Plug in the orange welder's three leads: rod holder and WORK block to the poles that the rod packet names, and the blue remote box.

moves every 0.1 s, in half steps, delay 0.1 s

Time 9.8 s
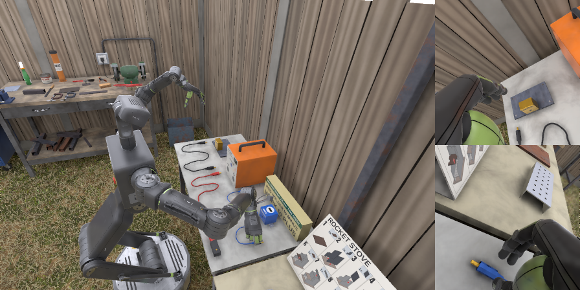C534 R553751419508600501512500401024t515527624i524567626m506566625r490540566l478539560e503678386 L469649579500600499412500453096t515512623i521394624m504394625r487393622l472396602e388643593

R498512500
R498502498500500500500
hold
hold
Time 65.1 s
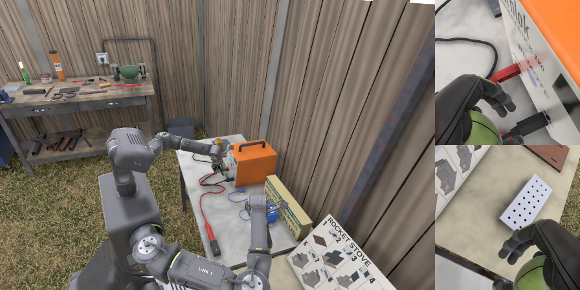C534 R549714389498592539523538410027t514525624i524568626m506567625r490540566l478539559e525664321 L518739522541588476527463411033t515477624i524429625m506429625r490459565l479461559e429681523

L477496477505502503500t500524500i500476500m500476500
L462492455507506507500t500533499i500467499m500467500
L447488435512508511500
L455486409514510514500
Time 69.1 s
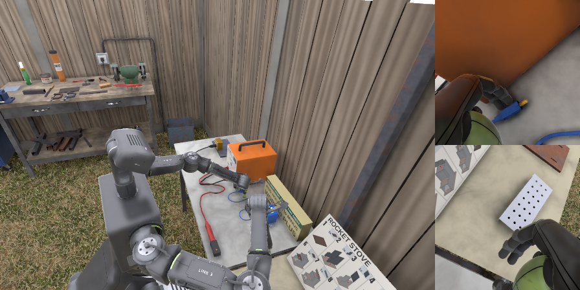C534 R549714389498592539523538410027t514525624i524568626m506567625r490540566l478539559e525664321 L544757501509600502510501401061t515492625i523416625m506415625r490460566l479461559e469688488

hold
Lm500499500
Lm501500500
Lt499499500
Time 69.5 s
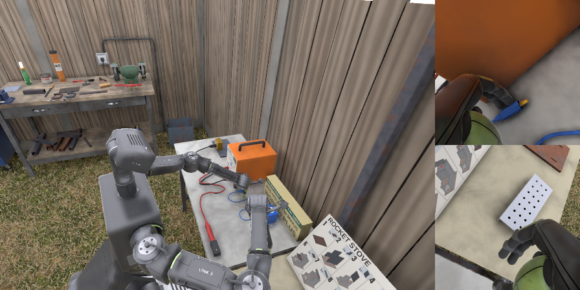C534 R549714389498592539523538410027t514525624i524568626m506567625r490540566l478539559e525664321 L544757501509600502510501401062t516491625i523416625m506413625r490460566l479461559e469688487

Li500501500
Lt499489500i500512500m500512500
L498498498
L497500496t500489500i500512500m500512500
Lt500490500m500511500
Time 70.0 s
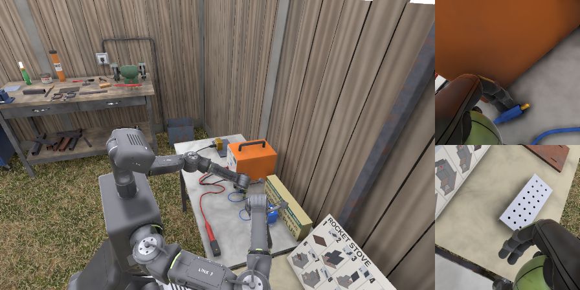C534 R549714389498592539523538410027t514525624i524568626m506567625r490540566l478539559e525664321 L544757501509600502510501401047t515486625i523424626m506422625r490460566l479461559e469688488

L496500499t500490500i500506500m500505500
Lt500494500m500506500
Lt500493499
Lt500492498i500503499m500505499
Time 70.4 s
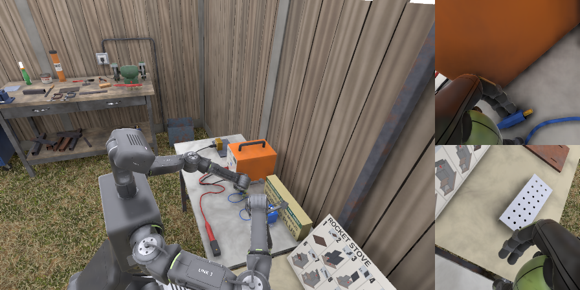C534 R549714389498592539523538410027t514525624i524568626m506567625r490540566l478539559e525664321 L544757500509600501510500401032t515479625i523432626m506431626r490460566l479461559e470688487

Lt501485496i500507498m500507497r500500498l500500498
Lt500497500i501500500m500499500r500500501l500500501
Li500498501m500498501r500500501l500500501
Li500496501
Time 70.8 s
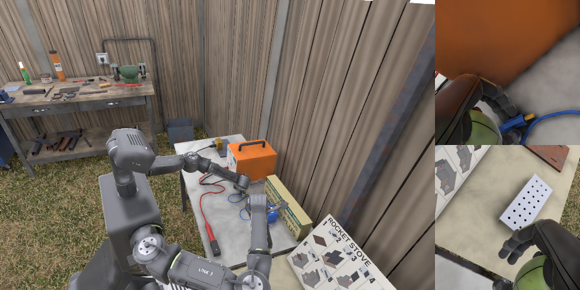C534 R549714389498592539523538410027t514525624i524568626m506567625r490540566l478539559e525664321 L544758500509600502510501401016t516468623i524437624m506437624r490460565l479461558e469688487

hold
Lt500501500
hold
L496498503
L492498503
L490498503
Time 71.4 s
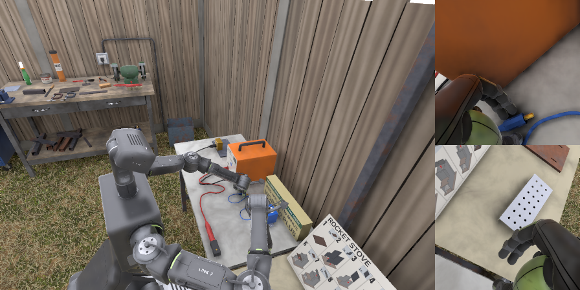C534 R549714389498592539523538410027t514525624i524568626m506567625r490540566l478539559e525664321 L544758500509600502510501401024t515473624i524433625m506434625r490460566l478461560e469688487

hold
hold
hold
Lt500494500i500505500m500505500
L496498499
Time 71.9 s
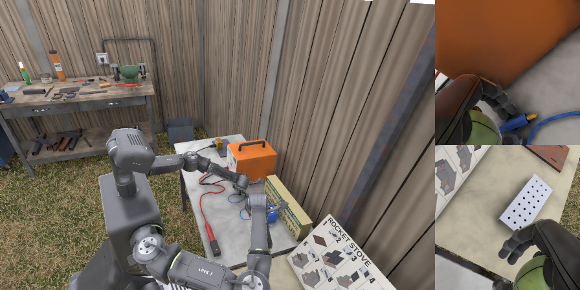C534 R549714389498592539523538410027t514525624i524568626m506567625r490540566l478539559e525664321 L543758501509600502510501401024t515473624i524433625m506434625r490460566l478461560e469688489

Li500505500m500506500
Lt500495500i500505500m500506500
Lt500495500i500505500m500506500
Lt500500499i500505500m500500499
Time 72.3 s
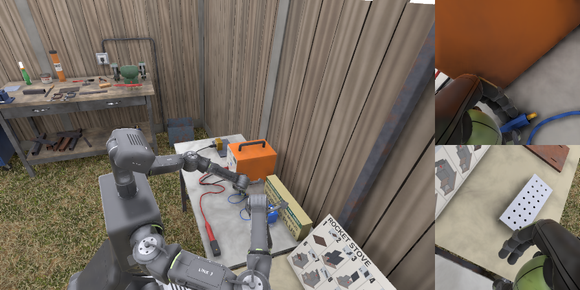C534 R549714389498592539523538410027t514525624i524568626m506567625r490540566l478539559e525664321 L543758500509600502510501401013t515467625i524439625m507439626r490460566l478461560e469688489

Lt500495498i500502499m500504498
Lt501487496i499505498m499507497r500500498l501500498
Lt502479493i498507497m499510496r500500497
L496494501t502478492i498509496m499511495l501500497
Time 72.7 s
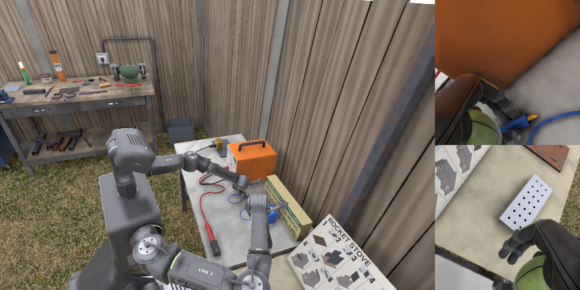C534 R549714389498592539523538410027t514525624i524568626m506567625r490540566l478539559e525664321 L543758500509600502510501401011t515467624i524441625m507441626r490460566l479461559e469688489

L494480497r500500497l501500497
L489462493t502480493r500500497
L484446488r500500497l500500498
L474438483498498500500i498509497r500500497l500500498
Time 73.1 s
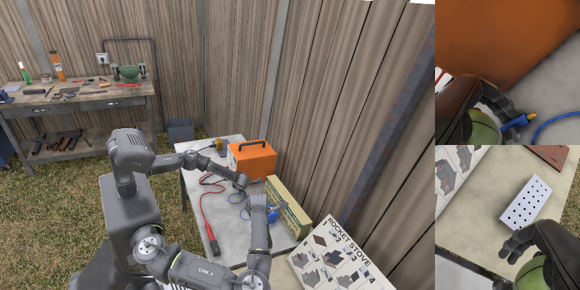C534 R549714389498592539523538410027t514525624i524568626m506567625r490540566l478539559e525664321 L543754499509600502510501401009t515465624i524441625m506441626r490460562l479461556e468686491

L450440476494498499500e472464546
L424448474490496497500r500499497l500499498
L398466475484492498500
L383478484480488499500
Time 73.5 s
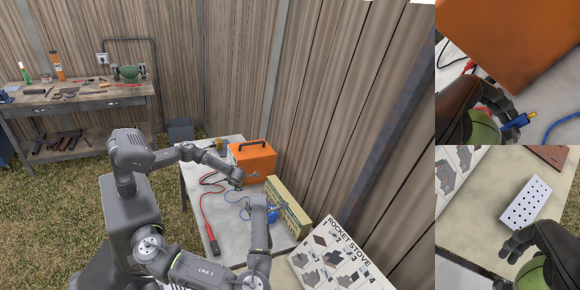C534 R549714389498592539523538410027t514525624i524568626m506567625r490540566l478539559e525664321 L533742494511599498512497401009t515465624i523441625m506441626r491460559l479460554e462679501

L383480518477488497500r499499498l500499498e409498577
L397474556475488497500e393486577
L421468589473488498500e392484565
L444466607475488497500t501481493r500498499l500499499e398486550
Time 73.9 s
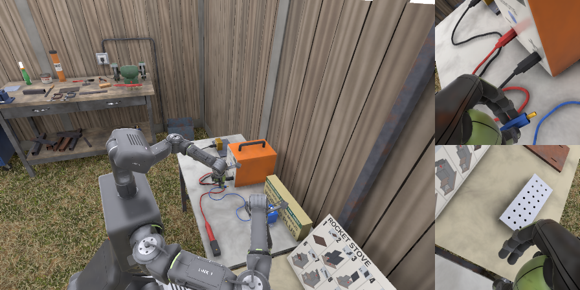C534 R549714389498592539523538410027t514525624i524568626m506567625r490540566l478539559e525664321 L510736497514598484520481404009t515465624i523441625m506441626r490459556l478459551e442678517

L456466611479490497500e412484536
L463470602484492498500
L476476580488492498500
L491484556492494499500
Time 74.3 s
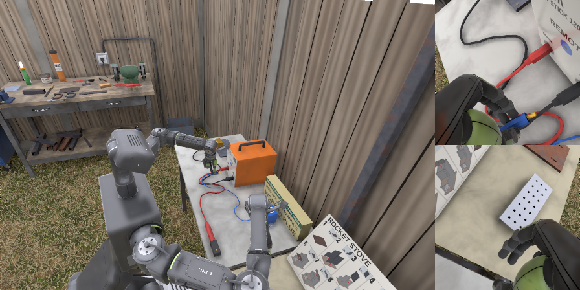C534 R549714389498592539523538410027t514525624i524568626m506567625r490540566l478539559e525665321 L500730519518594470526466410009t515465624i523441625m506441626r490457556l478458550e423675525

L512494531
L524500515500500500500
L519502504
hold
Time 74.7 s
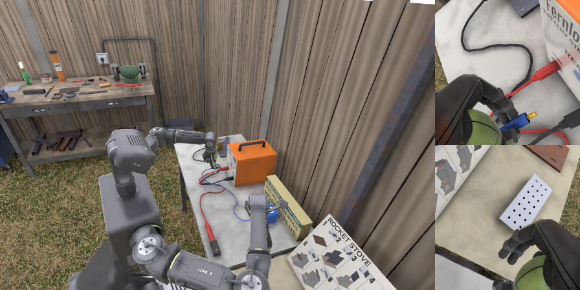C534 R549714389498592539523538410027t514525624i524568626m506567625r490540566l478539559e525664321 L502728527519592467528462412009t515465624i523441625m506441626r490457556l478458550e423675525

hold
L498498498
L500498502
L505496509500498500500
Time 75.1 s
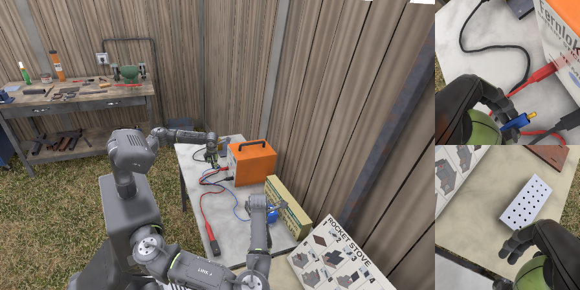C534 R548714389498592539523538410027t514525624i524568626m506567625r490540566l478539559e525664321 L502728528519592467528463412009t515465624i523441625m506441626r490457556l478458550e423675525

L509494519500496502500
L513494518500496502500
L516496514
L517496508
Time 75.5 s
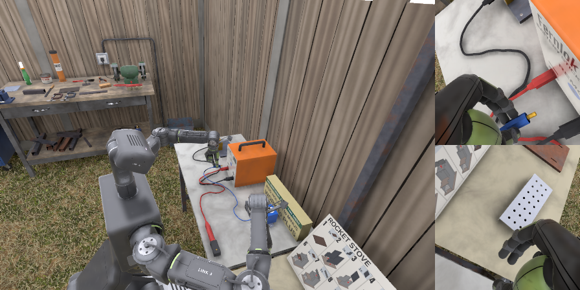C534 R549714389498592539523538410027t514525624i524568626m506567625r490540566l478539559e525664321 L504728531519593467531463412009t515465624i523441625m506441626r490457556l478458550e426675525

L515496504
hold
hold
hold
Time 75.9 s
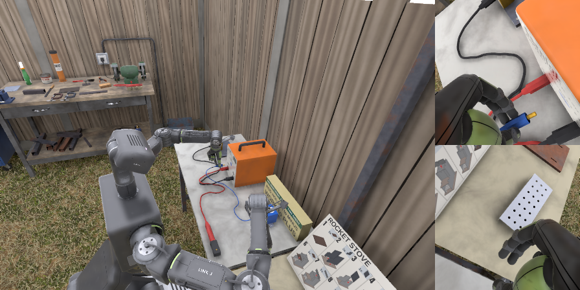C534 R549714389498592539523538410027t514525624i524568626m506567625r490540566l478539559e525664321 L508728532519593467531463412009t515465624i523441625m506441626r490457556l478458550e429675523

L510498503
L523498505
L529498506
L529496508500498500500
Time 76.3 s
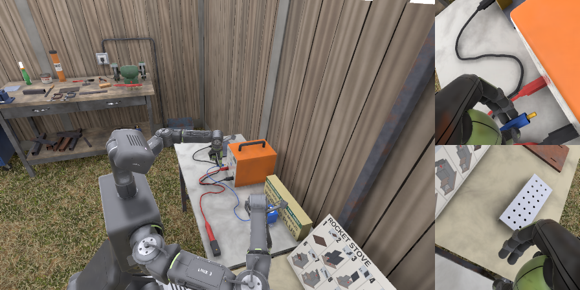C534 R548714389498592539523538410027t514525624i524568626m506567625r490540566l478539559e525664321 L510728533519593467531463412009t515465624i523441625m506441626r490457556l478458550e432675522

L525496507
L519496504500500500500
L510498501
L502498500
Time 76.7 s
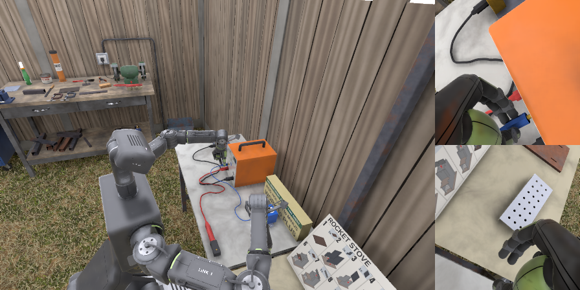C534 R549714389498592539523538410027t514525624i524568626m506567625r490540566l478539559e525664321 L516728535519593467531463413009t515465624i523441625m506441626r490457556l478458550e438675520

L498498500
Le502490500
hold
hold
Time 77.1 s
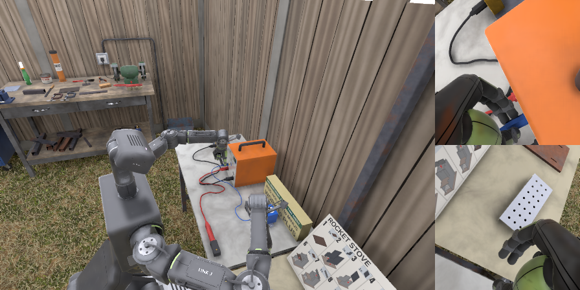C534 R549714389498592539523538410027t514525624i524568626m506567625r490540566l478539559e525665321 L516728535519593467531463413009t515465624i523441625m506441626r490457556l478458550e438674520

hold
L502498502
L506496503
L510496501
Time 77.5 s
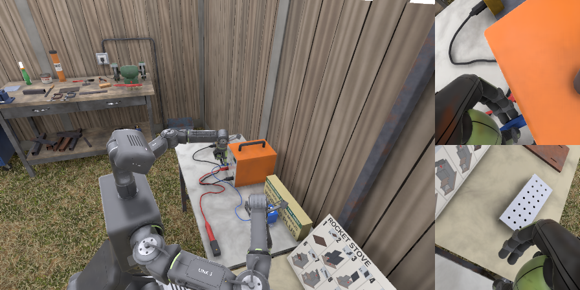C534 R549714389498592539523538410027t514525624i524568626m506567625r490540566l478539559e525665321 L517728535519593467531463413009t515465624i523441625m506441626r490457556l478458550e438674519

L510496501
L510498501
L510498503
L512496502
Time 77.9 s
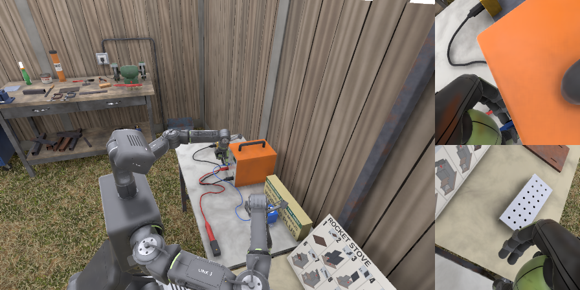C534 R548714389498592539523538410027t514525624i524568626m506567625r490540566l478539559e525665321 L519728536518593467531463413009t514465624i523441625m506441626r490457556l478458550e441674518

L514496502
L514496502
L498498498
hold
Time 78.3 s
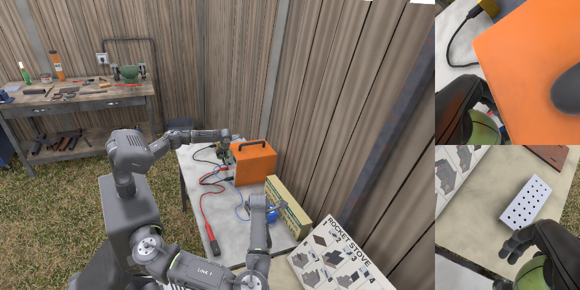C534 R548714389498592539523538410027t514525624i524568626m506567625r490540566l478539559e525665321 L520728536518593467532463413009t512465624i523442625m506440626r490457556l478458550e444674516

hold
L500496498500500500500
hold
hold
L502496498
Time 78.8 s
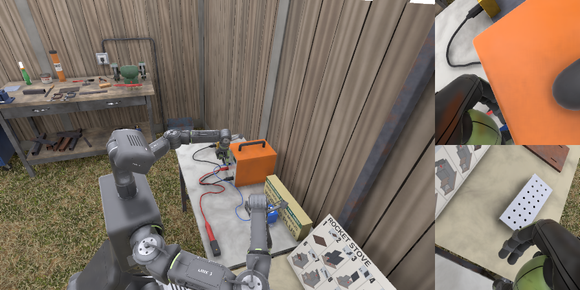C534 R549714389498592539523538410027t514525624i524568626m506567625r490540566l478539559e525665321 L520728536518593467532463413009t514465624i523442625m506440626r490457556l478458550e443674517

L504496497t504471487i498514494m499517491r500500501l500500501
L508496497500502498500t506462481i497519492m499521489
L511496494t506462480m499521488
L515496494i497519491
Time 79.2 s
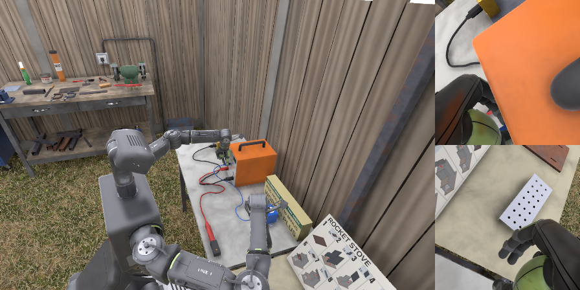C534 R548714389498592539523538410027t514525624i524568626m506567625r490540566l478539559e525665321 L520728536518593467531463413008t513465624i522442625m505441626r490457556l478458551e443674517

L517496494m500521488r500500499
L519498493501502496500
L519498493
L519496493
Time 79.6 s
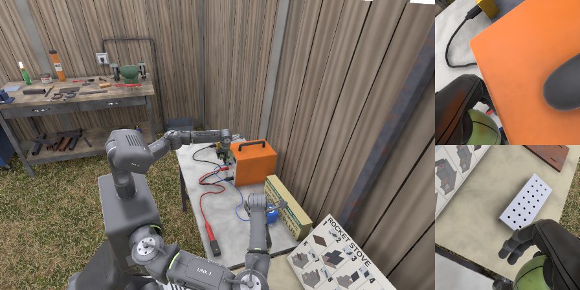C534 R548714389498592539523538410027t514525624i524568626m506567625r490540566l478539559e525665321 L521728536518593467531463412008t511464624i520441625m507441626r490457556l478458551e445674516

Lt509462479
L513496492
hold
hold
L505496493
